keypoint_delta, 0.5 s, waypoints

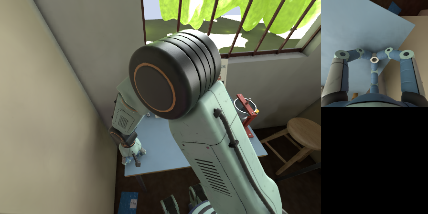R -132 675 253, 0 100 0, -100 0 1, 13, tips 0 -14 132, 13 7 132, -12 7 132. Base. Camera 676, 0 77 64, 100 0 0

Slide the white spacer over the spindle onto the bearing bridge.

R648408545488500501513500501t500505498i492497495m507496495 B500500500
